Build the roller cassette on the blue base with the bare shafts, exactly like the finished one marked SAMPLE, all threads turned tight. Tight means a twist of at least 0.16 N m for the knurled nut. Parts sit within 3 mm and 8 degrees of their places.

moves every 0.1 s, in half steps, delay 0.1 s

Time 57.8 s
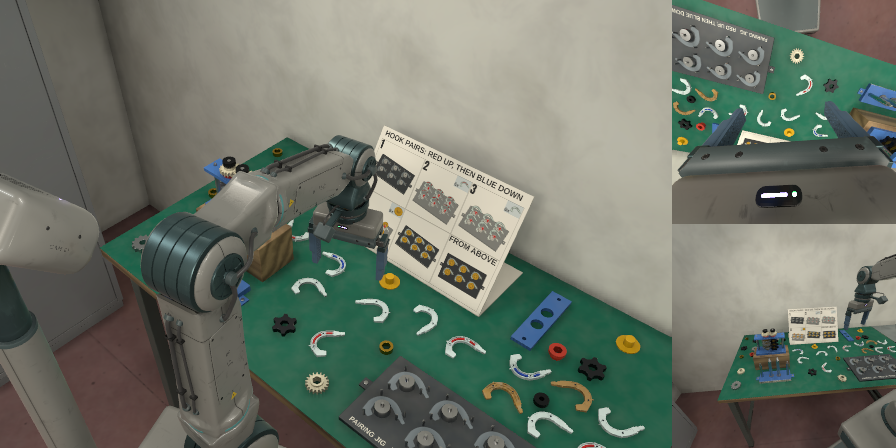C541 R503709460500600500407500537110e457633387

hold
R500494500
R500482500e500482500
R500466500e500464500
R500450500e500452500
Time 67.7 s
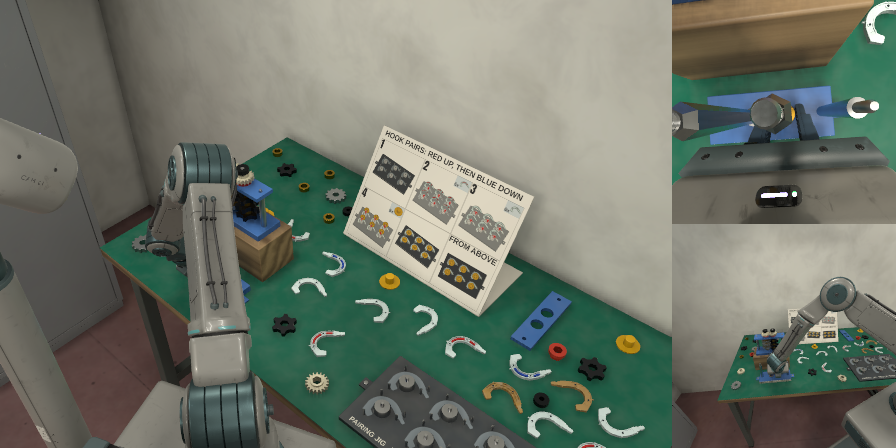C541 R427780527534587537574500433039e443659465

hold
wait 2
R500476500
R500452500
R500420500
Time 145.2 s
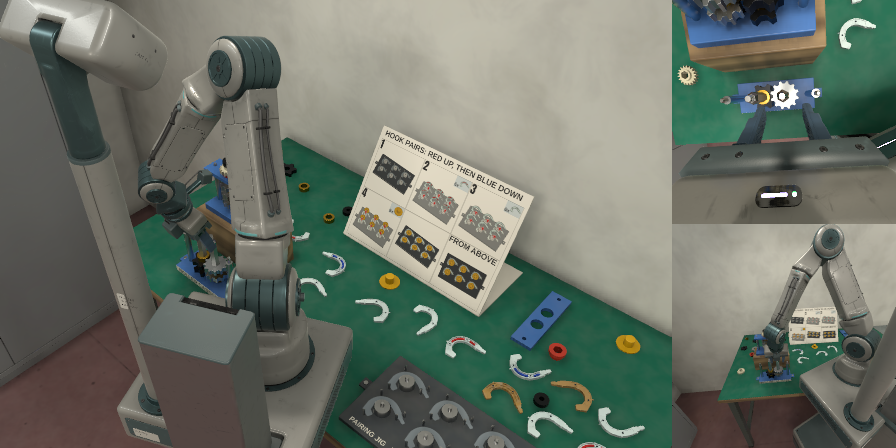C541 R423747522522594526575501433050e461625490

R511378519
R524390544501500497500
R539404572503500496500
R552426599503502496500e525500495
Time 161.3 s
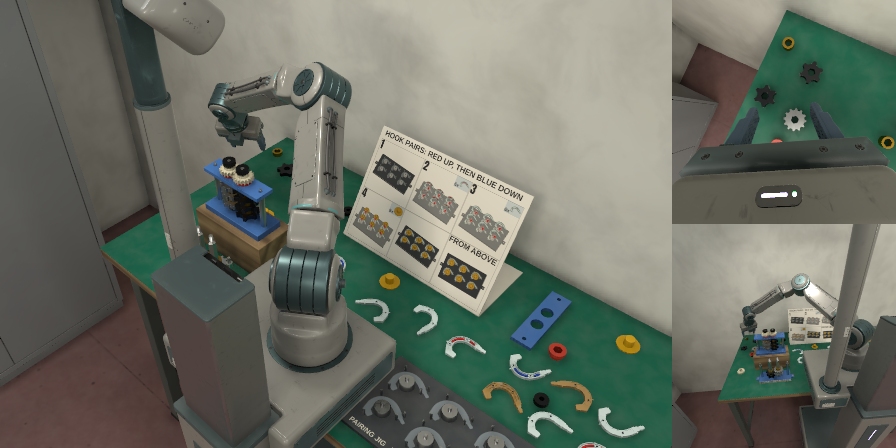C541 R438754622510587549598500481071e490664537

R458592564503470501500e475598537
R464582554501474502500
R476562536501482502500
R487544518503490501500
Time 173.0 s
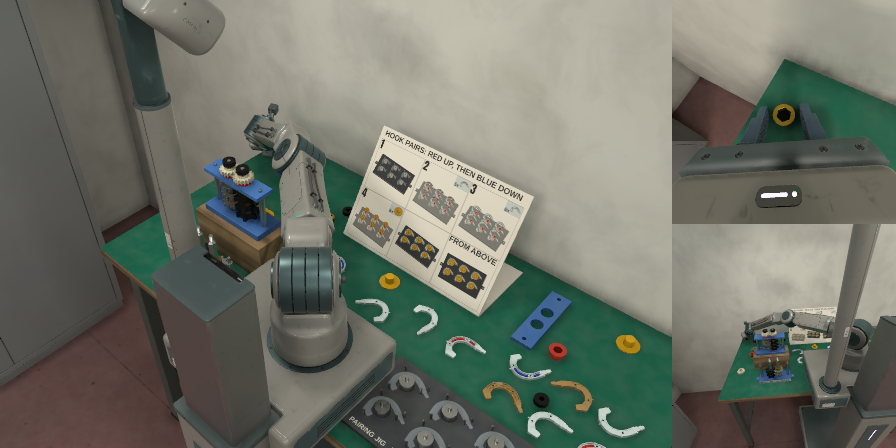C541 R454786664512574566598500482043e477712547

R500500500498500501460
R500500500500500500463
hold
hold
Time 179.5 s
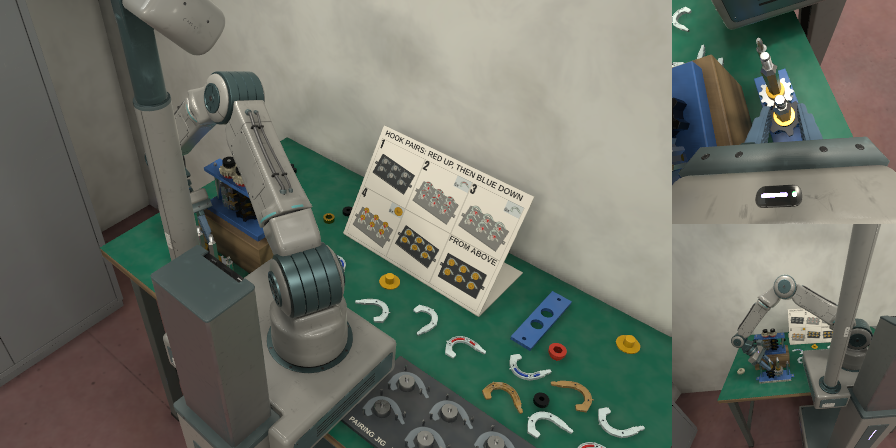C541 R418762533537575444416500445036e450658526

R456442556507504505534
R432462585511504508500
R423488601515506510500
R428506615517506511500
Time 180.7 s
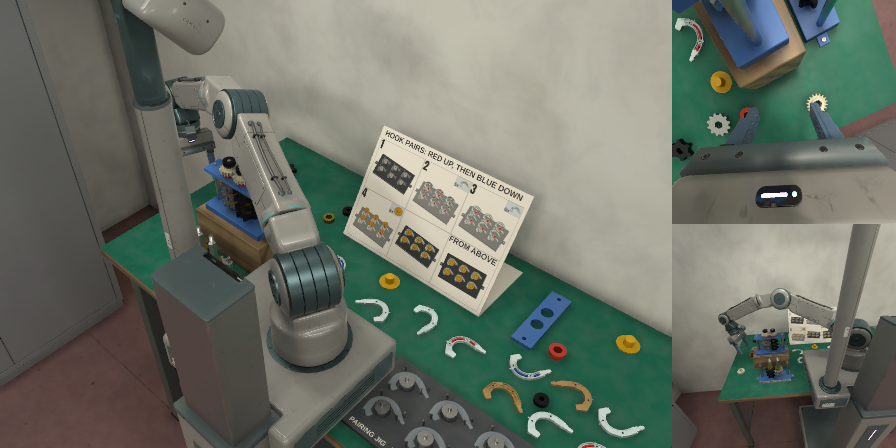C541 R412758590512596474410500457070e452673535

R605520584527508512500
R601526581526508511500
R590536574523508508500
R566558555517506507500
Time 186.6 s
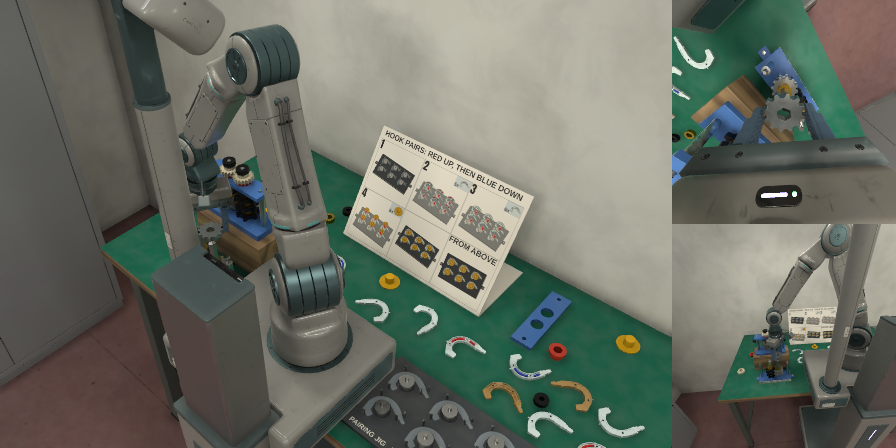C541 R427746526500600500405500470056e469621487

R497534499
R500534500
R500538500
R500546500
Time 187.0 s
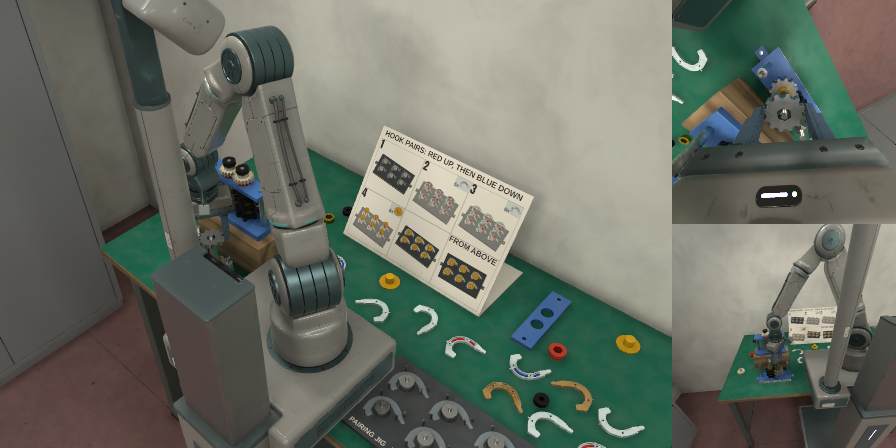C541 R426753526500600500405500470056e466623491

R502552499
R502552499
R500542500
R500530500
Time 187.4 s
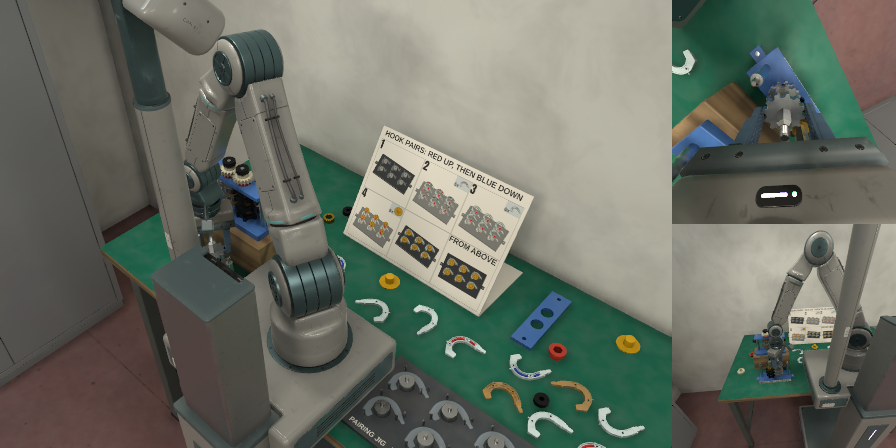C541 R426764526500600500405500470056e460628499

R500514500
hold
hold
hold
R502498499500500500510
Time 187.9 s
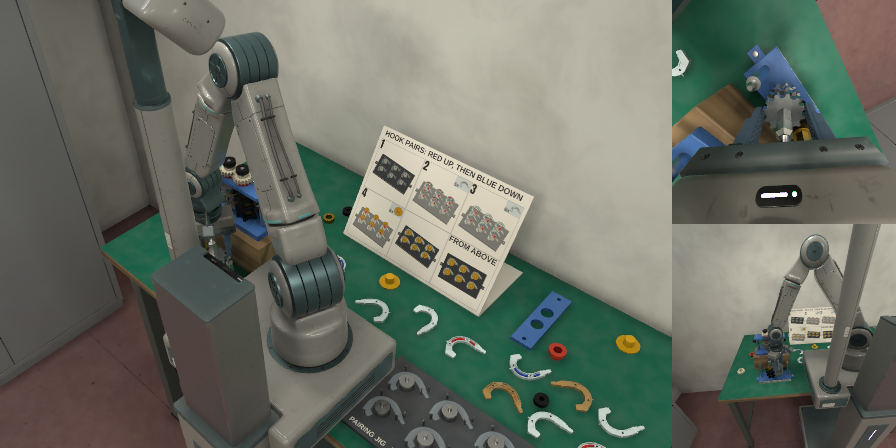C541 R426766526500600500405500470056e459630501

R502500499500500500506
hold
R500500500
hold
hold
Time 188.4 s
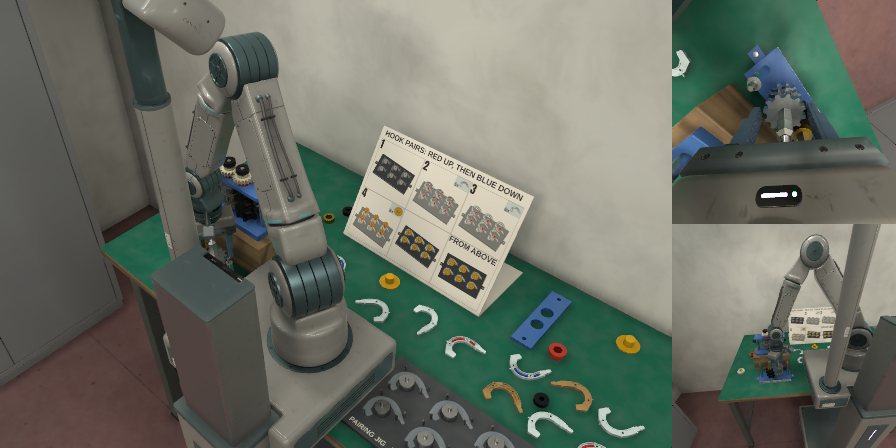C541 R426766526500600500405500470062e459630500

R500476500
R500448500
R504412500
R515396499499500498500
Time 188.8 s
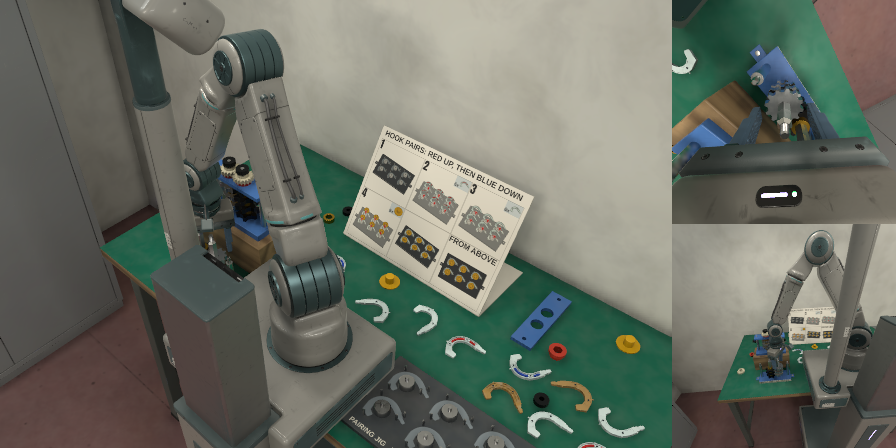C541 R426759526500600500405500470062e462627498

R545396498496500497500
R577412499495500498500
R611444499492500498500
R627474499492500498481
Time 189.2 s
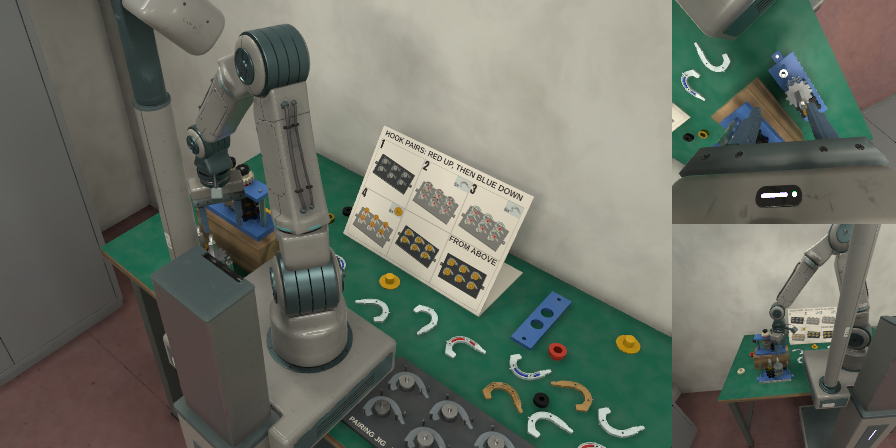C541 R437740526501600498405500470062e473618482

R637496500491500496500
R638502506491502496500
R635510517491502496500
R628522535491500496500
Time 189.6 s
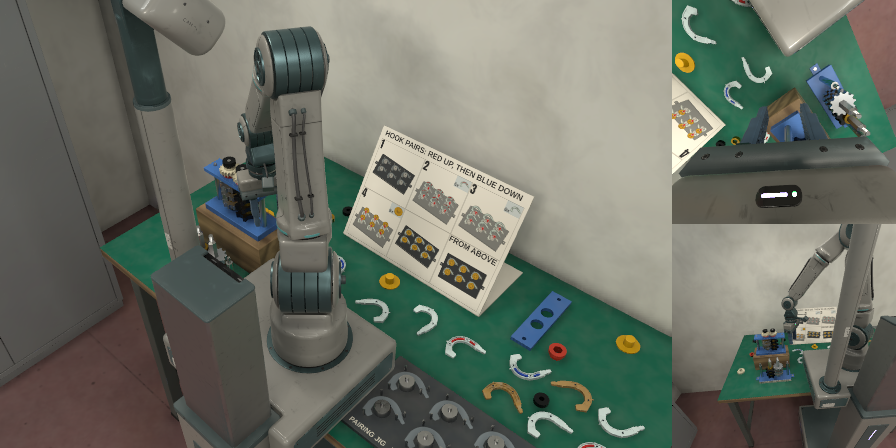C541 R464739527502600492404500471043e481615475

R612536559491500496500
R594548581490500494500
R567560598491500496500
R546568609491500496500
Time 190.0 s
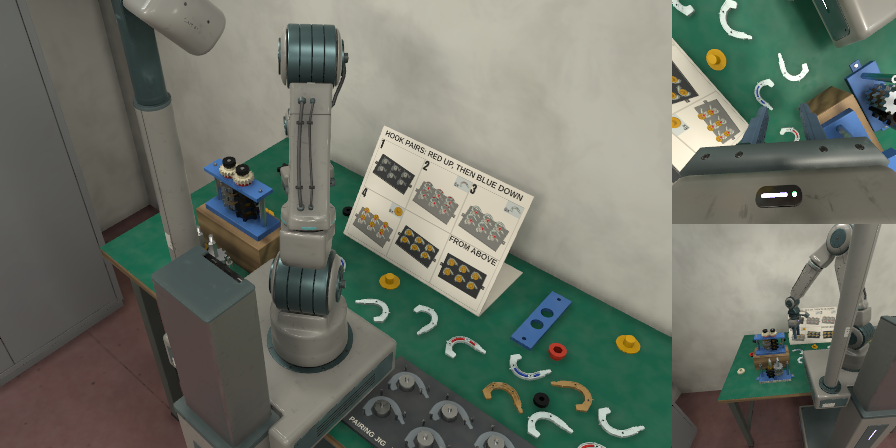C541 R485746539505599485404500471043e488619488

R527570615494500497500
R517572618494500497500
R511572620494500497500
R512572617494500497500
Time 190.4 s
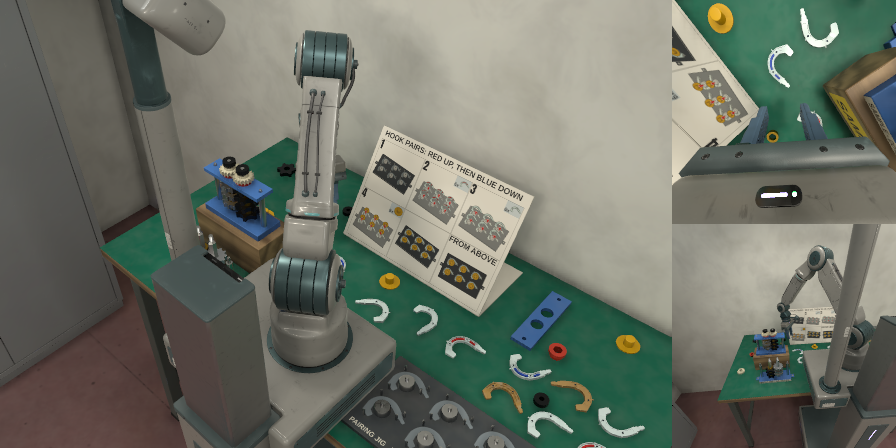C541 R490759561506598479404500471043e493634512

R509568609495500496500
R507562592496500497500
R503552564
R501542536
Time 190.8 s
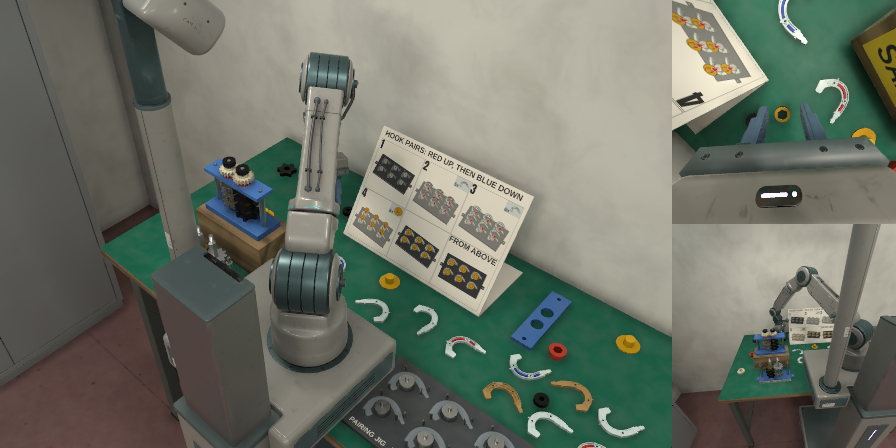C541 R493773582507596475404500471043e493657532

R501524513
hold
hold
hold
R498514501
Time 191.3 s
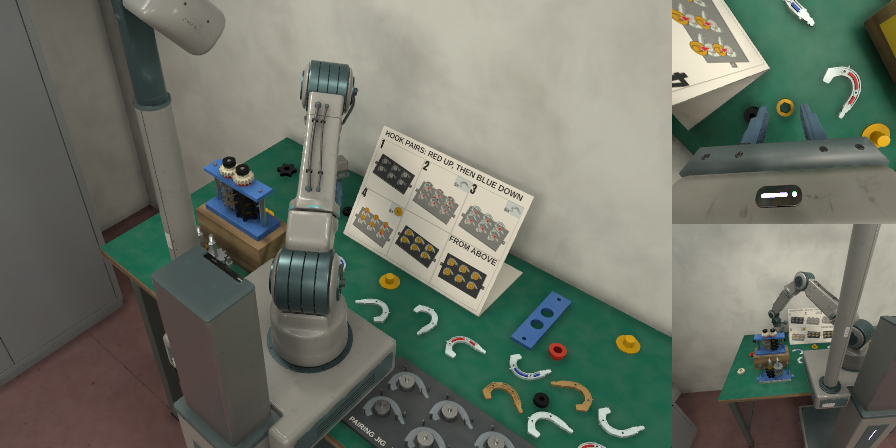C541 R493776584508597475404500471043e493659534

R496528502500498500500
R497540504
R499542503
R500536500
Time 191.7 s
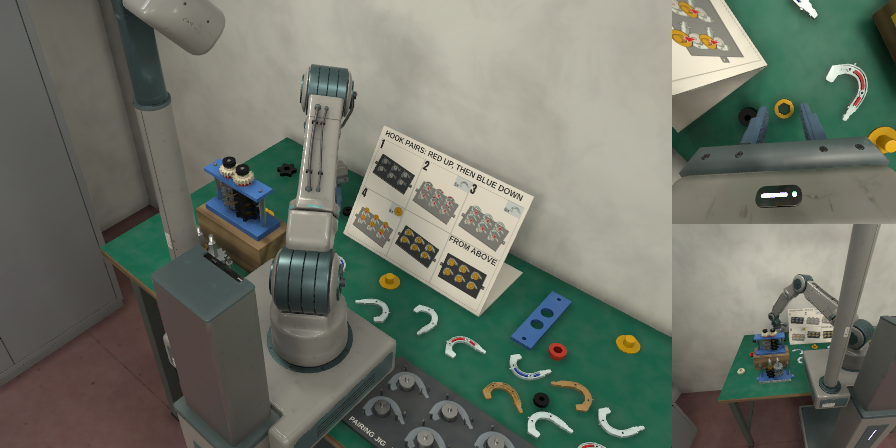C541 R492782584508597475405500470043e493663536

R500526500
R500512500
R500506500
hold
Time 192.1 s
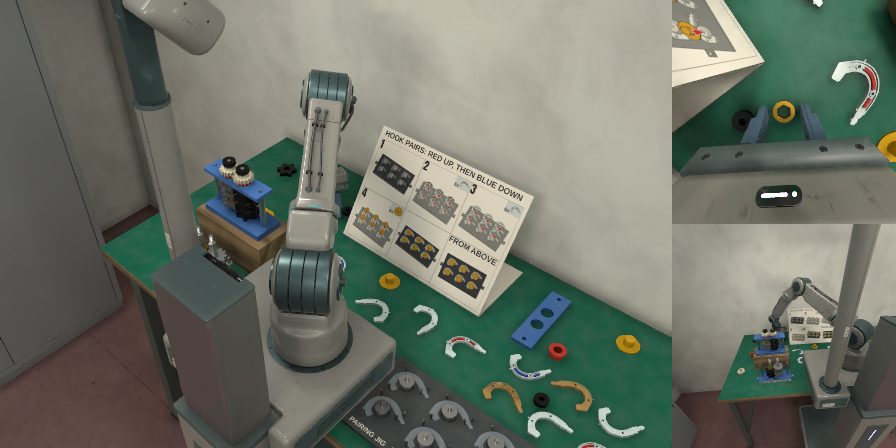C541 R492787584508597475405500470043e493666538

R500500500500500500460
R500500500500500500460
R500500500500500500462
hold
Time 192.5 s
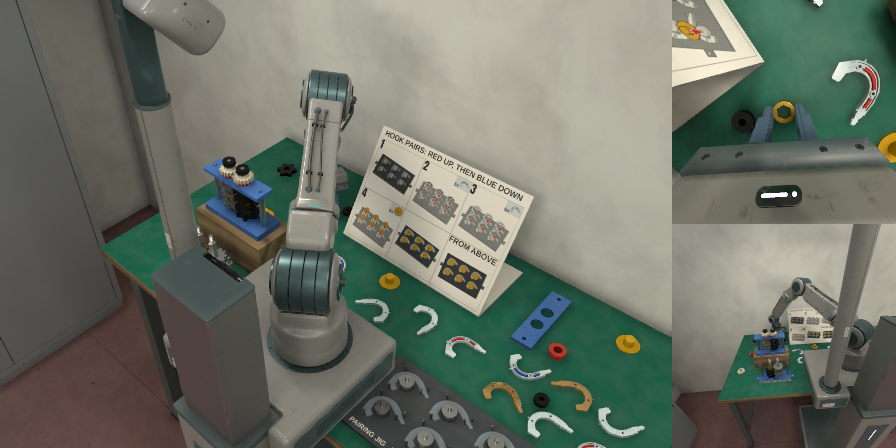C541 R492787584508597475405500470029e493666538

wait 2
R501476497
R498448492
R487414473
R477398449
R469388430
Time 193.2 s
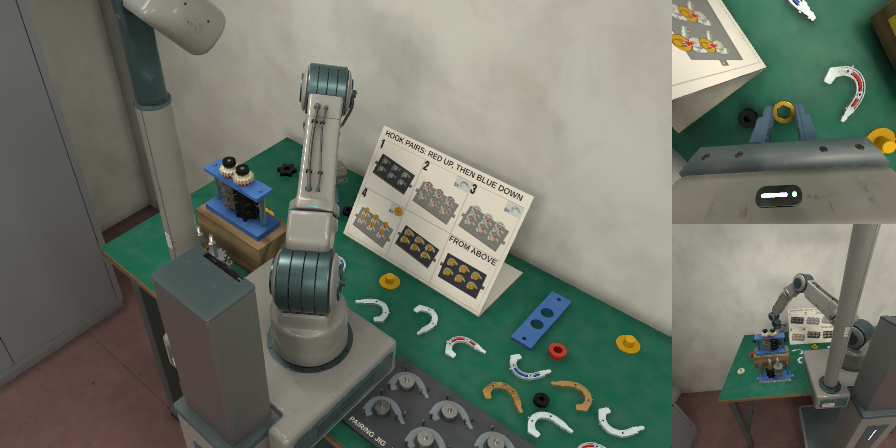C541 R492778582508597476405500470029e493659534

R467388422
R466388421
R467388422
R465388423
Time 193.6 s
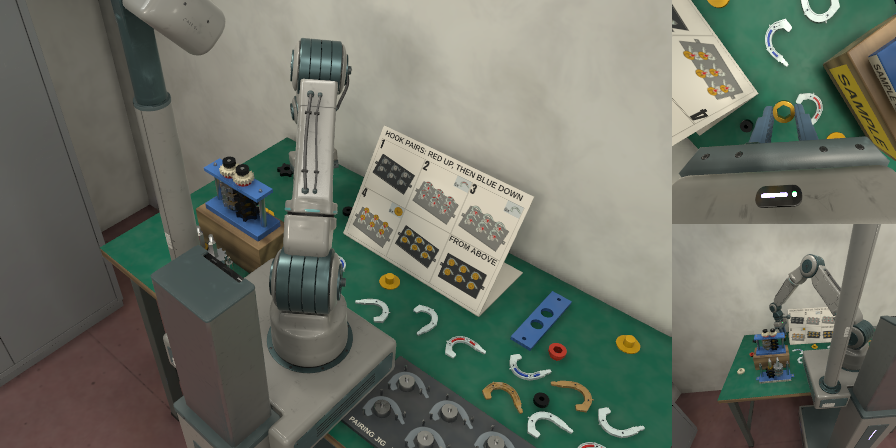C541 R484753566508597476405501470029e489635513

R462390423
R454394420
R443402417497498499500
R424422419
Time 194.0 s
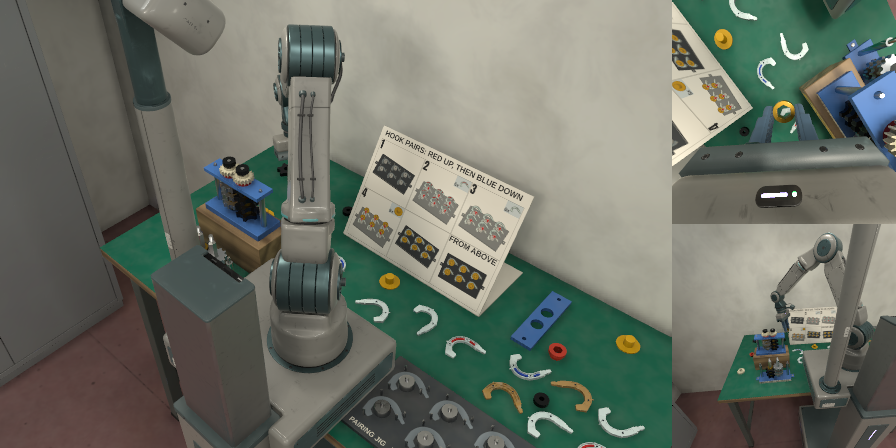C541 R478734553508597476405501470029e486624498

R405444422
R388472429
R380494438
R374518448
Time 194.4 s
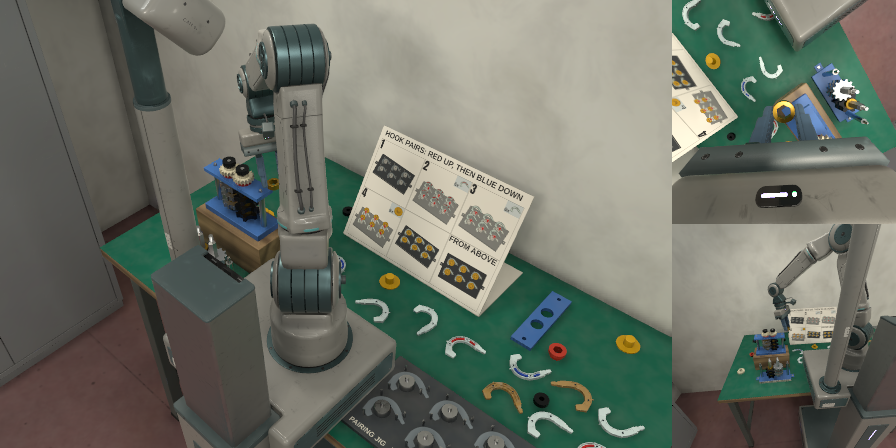C541 R460722538509597476405501469029e481618483

R376534456
R386548462
R404558470
R434568479
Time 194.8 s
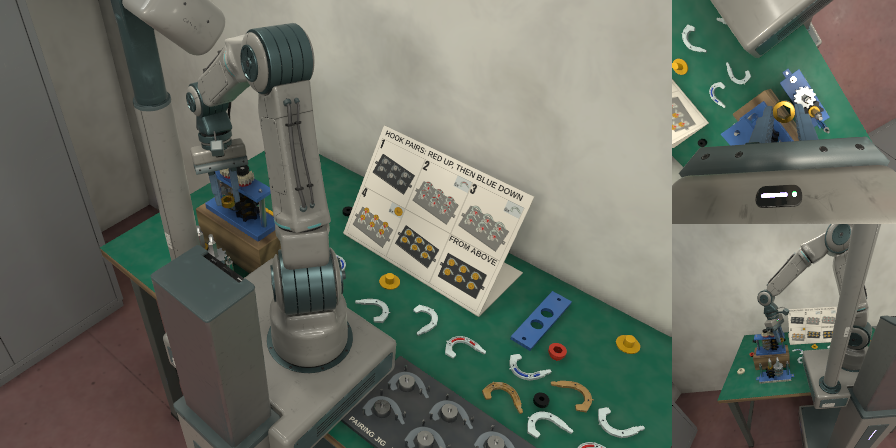C541 R436728529509596475405501469029e474620487

R465572490
R488564495e475520534
R497548499
R500526500
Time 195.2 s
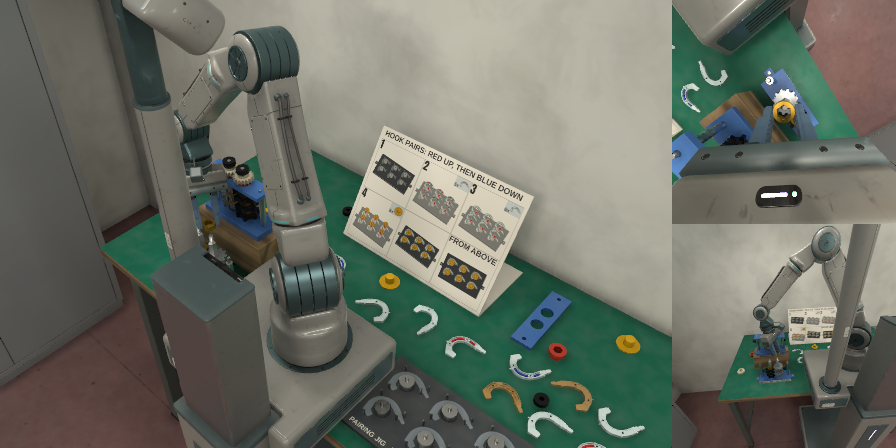C541 R426742526509596475405501469029e468625496

hold
hold
hold
hold
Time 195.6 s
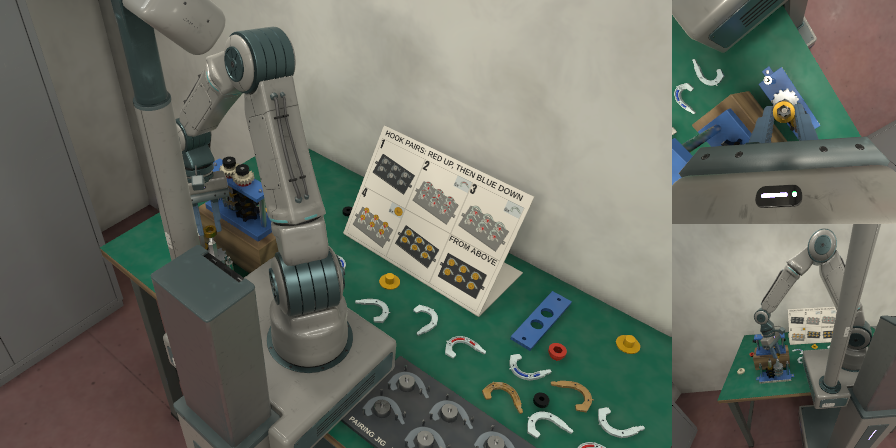C541 R426745526509597475405501469029e467626498

R499516503
R499532503
R499542503
R499540503501500502500
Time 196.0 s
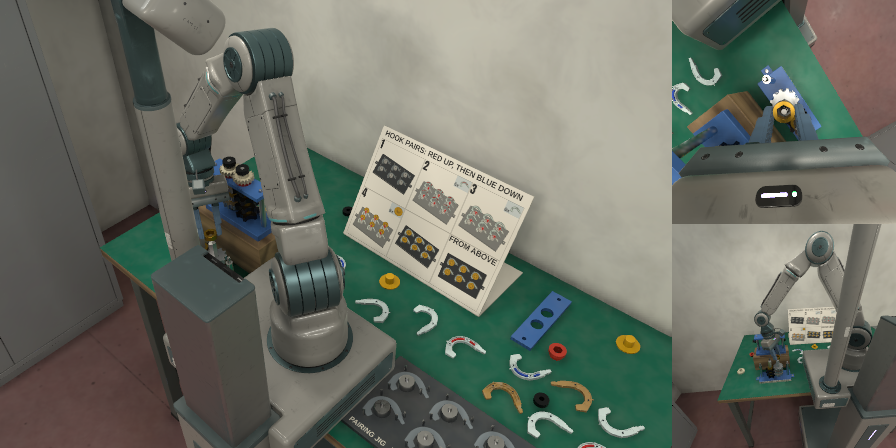C541 R426749526509596475405501469029e466627500

R500546500
R502554499
R500552500
R500536500
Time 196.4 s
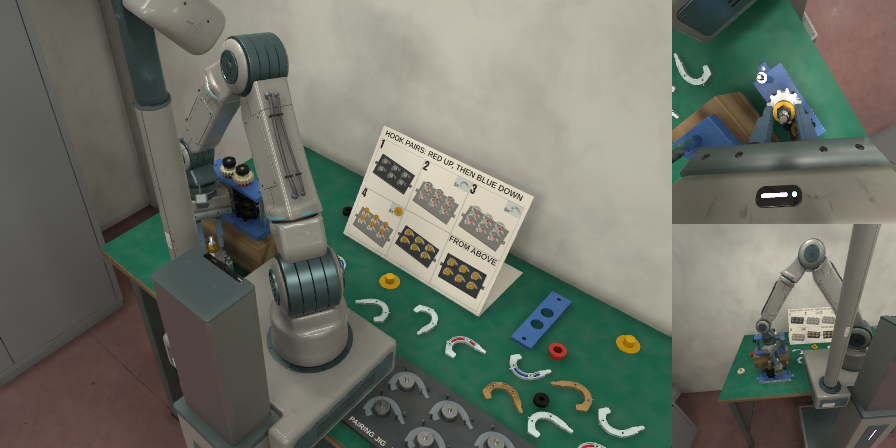C541 R426759526508597475405500469029e463631505

R500518500
hold
hold
hold
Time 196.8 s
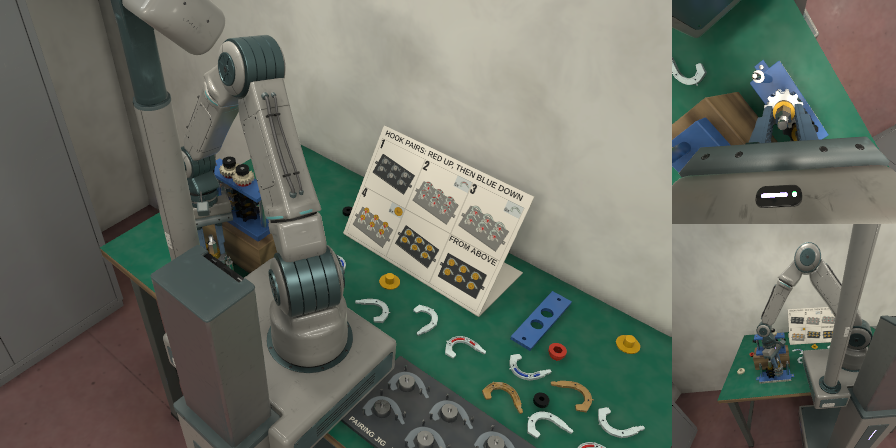C541 R426763526508597476405500469029e461634508

R500498500500500500510
R500500500500500500507
hold
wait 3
R500474500
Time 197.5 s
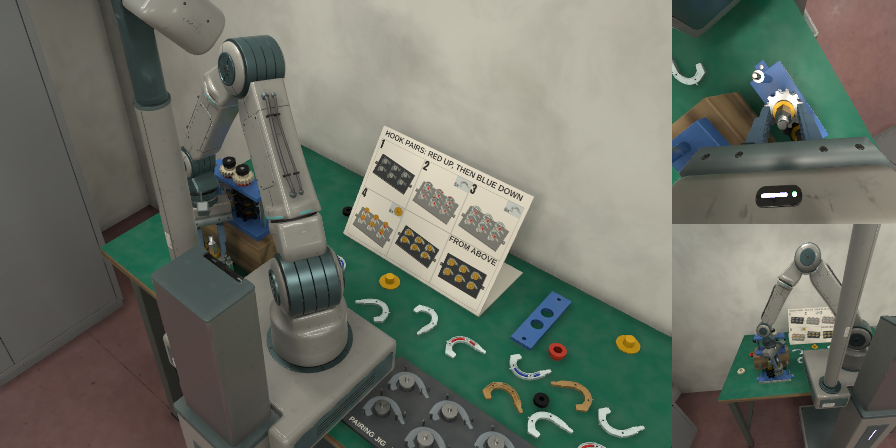C541 R426763526508597476405500469036e461634508

R500446500
R500410500
R502390499
R501378502
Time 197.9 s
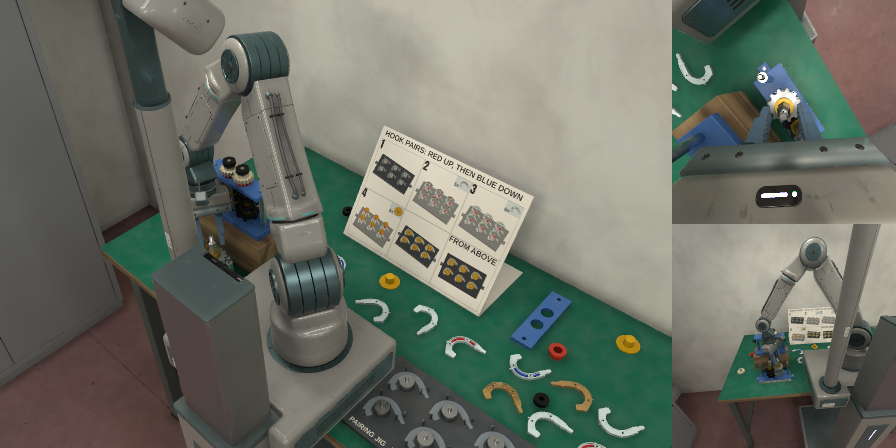C541 R426753527508597476405500469036e464629503

R503376505499504498500
R508378523500516500500
R515384544500530500500
R525402571500548500500
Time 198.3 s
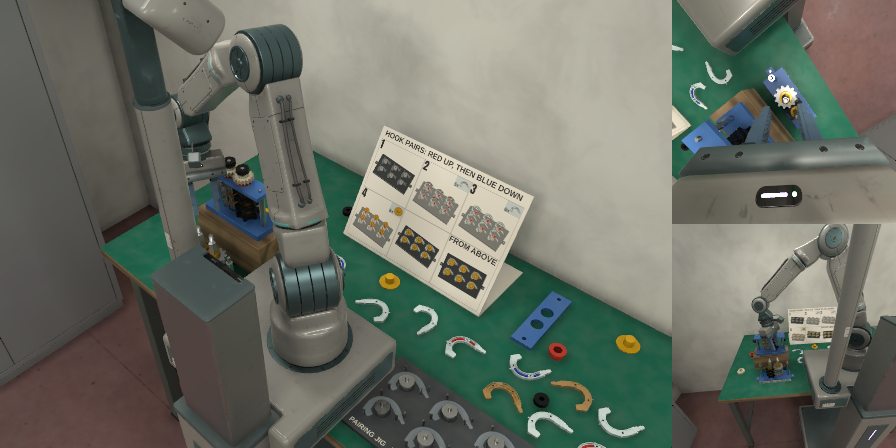C541 R427729528507597476404500473036e471621489

R530424593500562500512
R536452608500570500500
R538476611500572500500
R539500613502574499500
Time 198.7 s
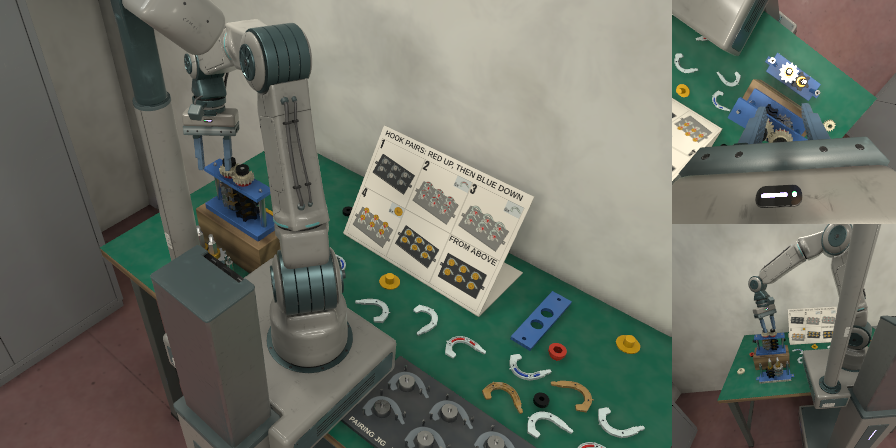C541 R432712545497597476401500511048e475620489

R538520611504574498500
R538542611504574498500
R540560610502574499500
R540574610502572499500
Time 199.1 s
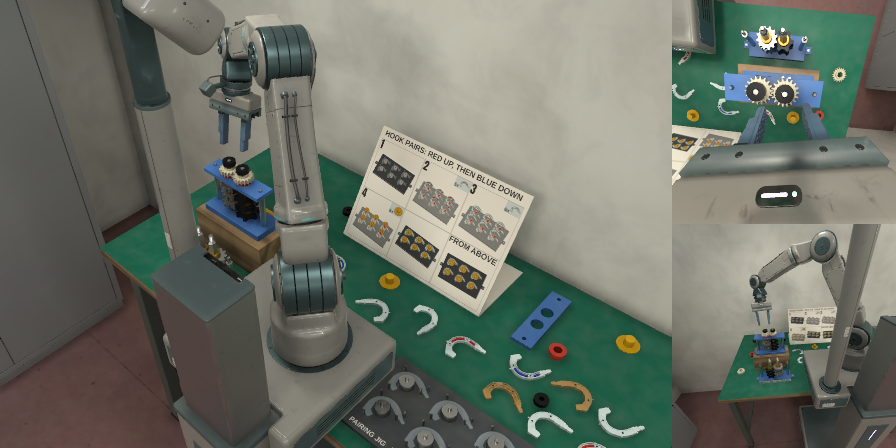C541 R440715567487597481419501558048e476626501

R538584607504570498500
R537590605504568498500
R536594603503568496500
R539594604501568497500
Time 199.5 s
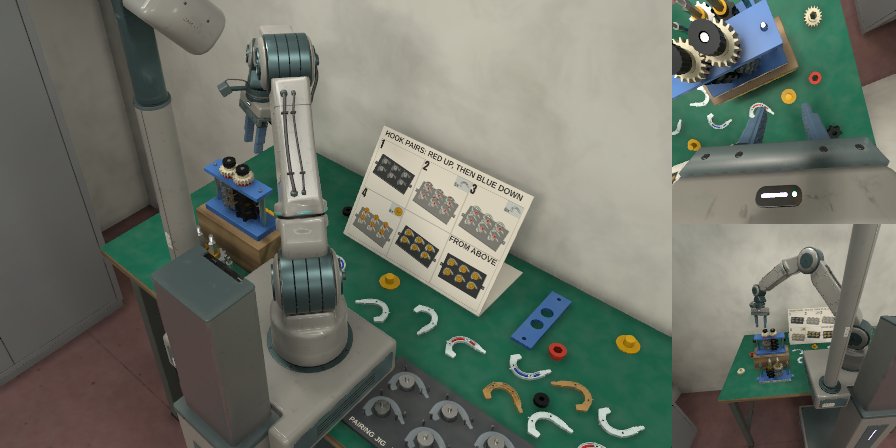C541 R448731588481598490456501590048e476637516

R536594603501568497500
R538592602504566498500
R539592604504566498500
R539592604501568497500
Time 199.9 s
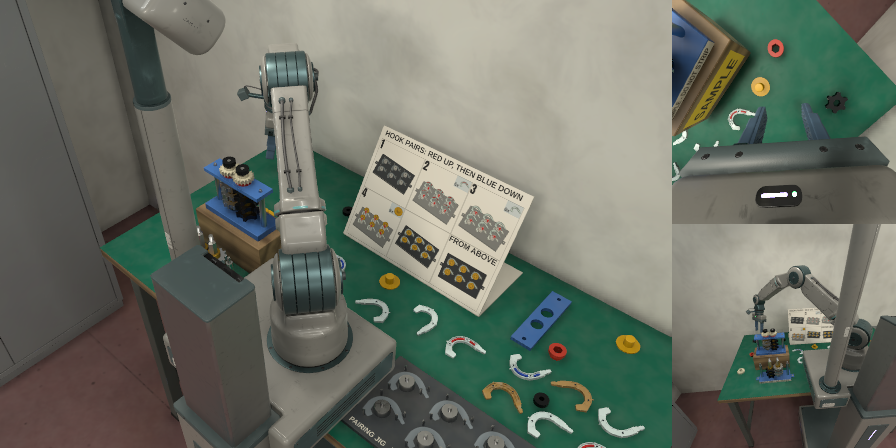C541 R455749609481598499501501600048e474653530

R540594601501568497500
R535588593501562497500
R531578581501552497500
R521562555502536499500
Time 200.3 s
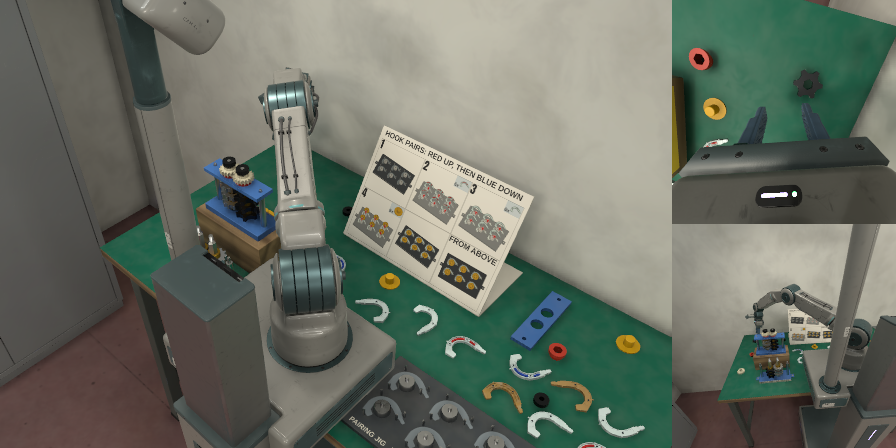C541 R463767628484598507545501589048e474677542

R510548531502520499500
R504524511
R502510504502502499500
hold
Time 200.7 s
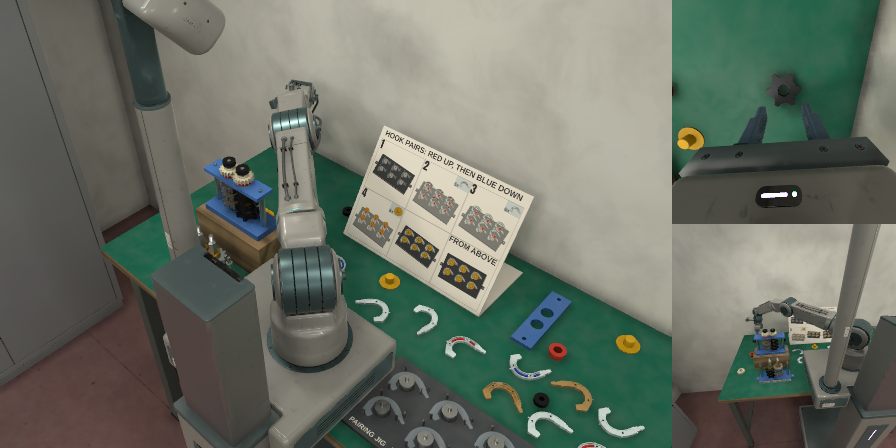C541 R466777636486599509560501580048e475693546

hold
hold
R500522500
R500542500
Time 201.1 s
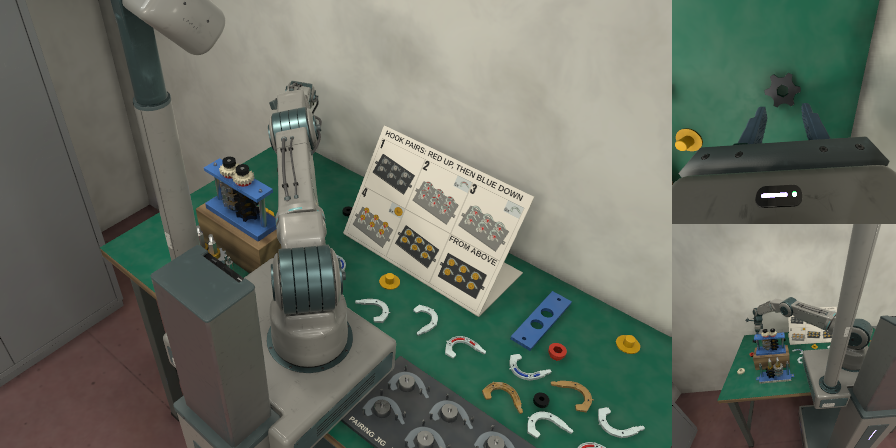C541 R466777636486599510560500580048e475693546

R499552498501500502500
R500542500
R500524500
hold
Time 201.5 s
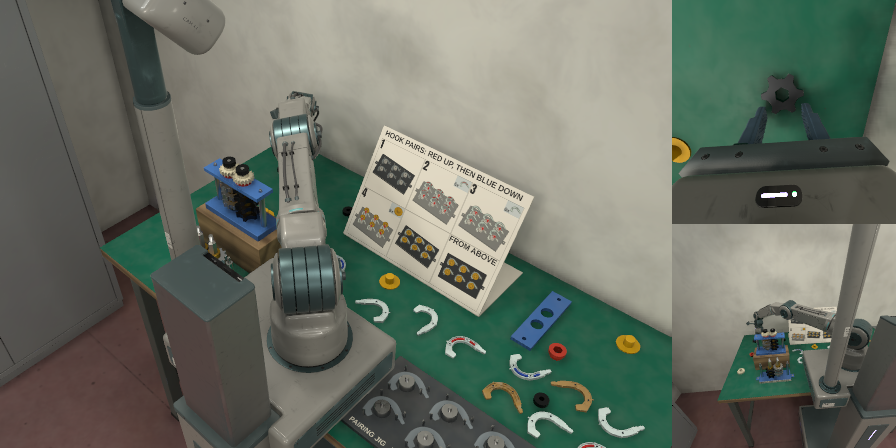C541 R466786636486598510560500580048e475699547

R500500500
R501498497500500500460
R500500500500500500460
R500500500500500500460
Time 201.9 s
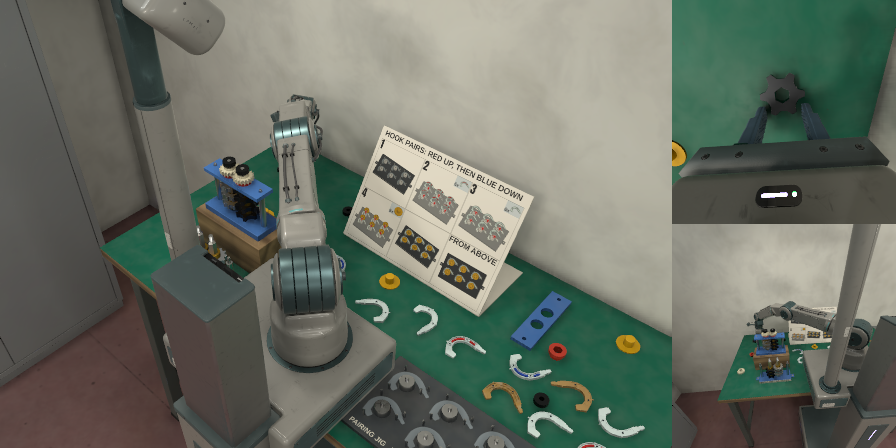C541 R466787636486598510560500580034e475699547

R500500500500500500490
R500500500500500500490
R500500500500500500490
hold
hold
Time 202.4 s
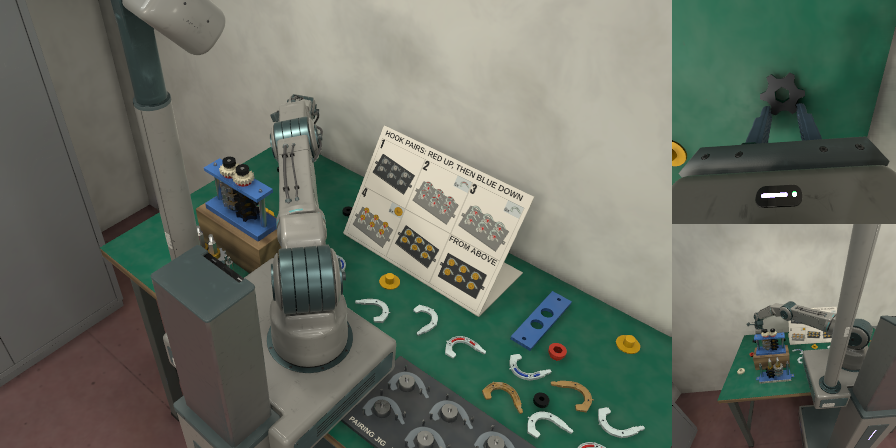C541 R466787636486598510560500580034e475699547

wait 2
R500478500
R499452498500498500500
R494416494502496499500
R488398482500492500500
R472390465500484500500
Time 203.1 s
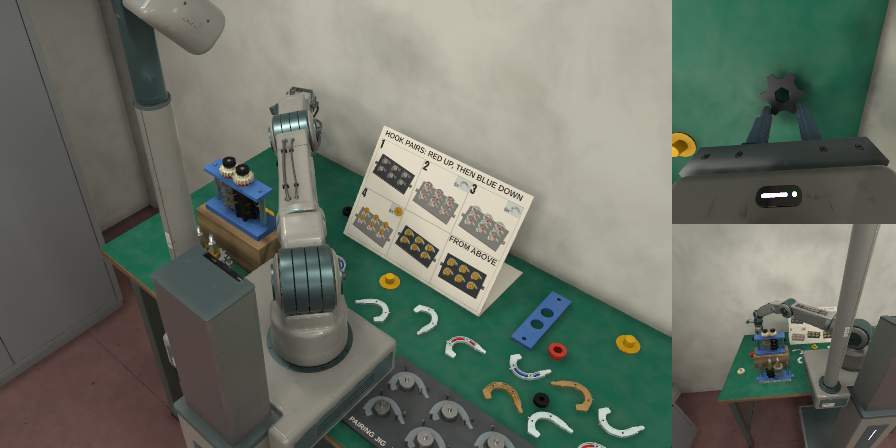C541 R465776635486598511558499581034e474687545

R456398444500474500500
R440410428500466500500
R434418417498460501500
R430424413497458499500
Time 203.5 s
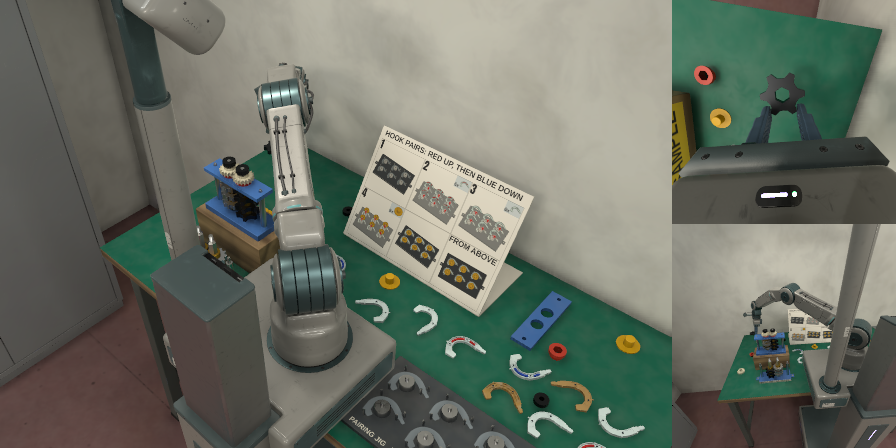C541 R456757624484598508542499591034e470664536

R430426413499458498500
R429426411500456500500
R429424411498456501500
R431424412498458501500
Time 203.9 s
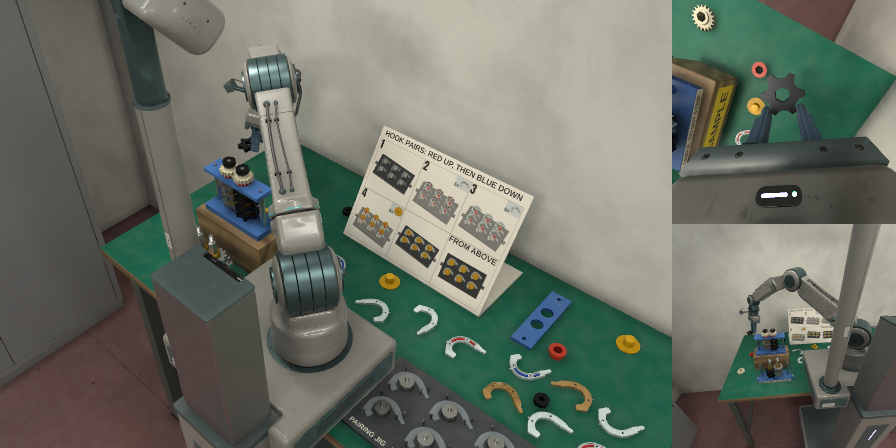C541 R444744609483598504518499598034e466651527

R429426411498458501500
R433430407500456500500
R437436402499454498500
R443448392500452500500
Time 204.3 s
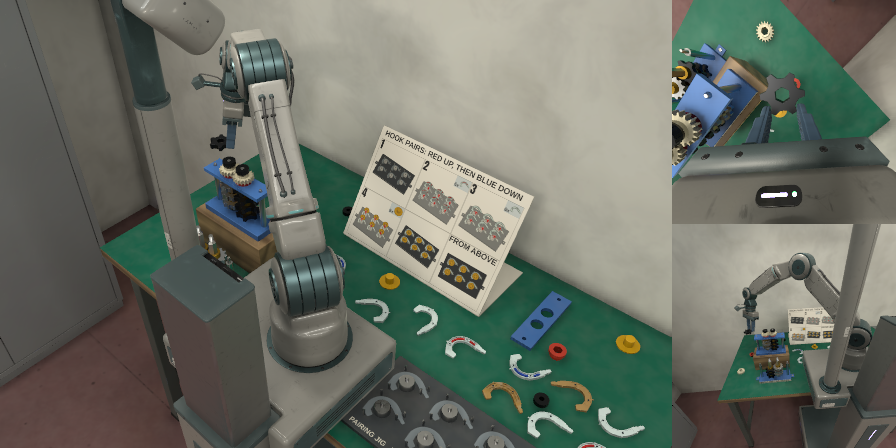C541 R429728589483598498484499599034e464635511

R452462383498450501500
R468482374498450501500
R482500371497452499500
R497522374499454498500
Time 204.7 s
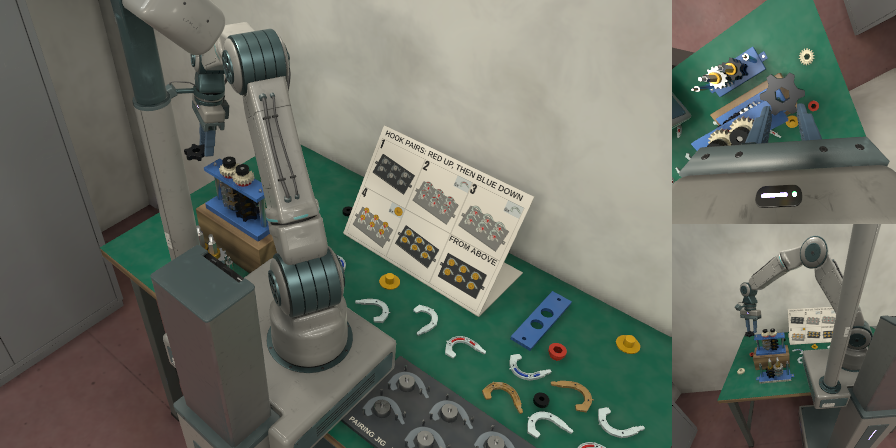C541 R420722569484598493456500590034e465628501

R507538380500458500500
R513554395498464501500
R513562415498472501500
R510570447497482499500
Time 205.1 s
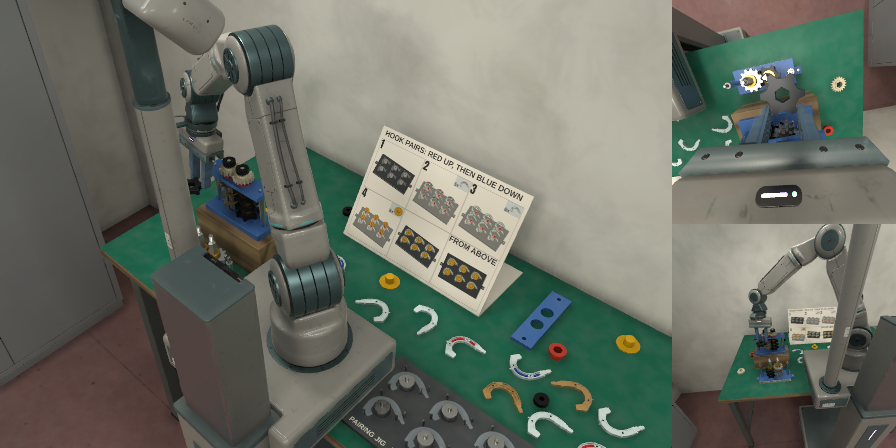C541 R421729545487599489432500573034e468622490

R505570472499490498500
R501560490500496500500
R501544497
R502522499
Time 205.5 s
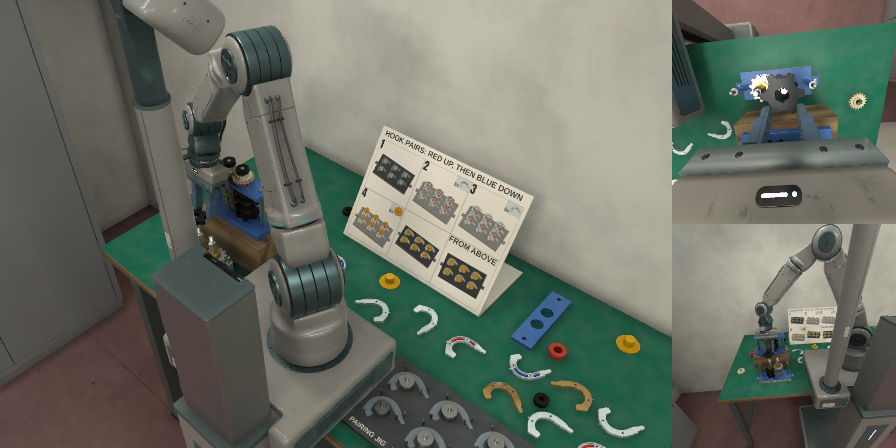C541 R422742538489599487426501567034e466624493

hold
hold
R500498500
hold
R499508503
